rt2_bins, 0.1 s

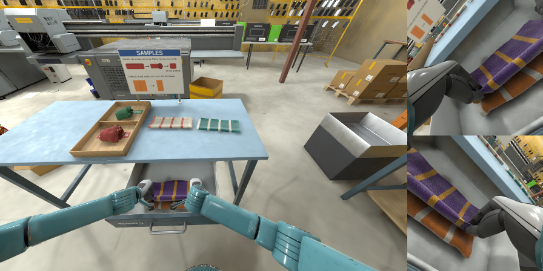R 442 39 733, 0 0 -100, 100 3 0, 1, tips 17 35 125, 21 52 126, 8 51 125. L 436 253 732, 0 0 -100, -100 -2 0, 1, tips 15 -34 125, 21 -50 126, 4 -50 126. Base. Head 0 42. Camera 147 0 1383, 74 0 -67, 0 -100 0

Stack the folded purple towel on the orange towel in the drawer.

0 127 128 129 128 128 128 255 127 123 132 128 134 131 128 131 130 128 128 129 128 128 128 255 127 133 132 128 123 131 127 124 130 128 128 128 128 128
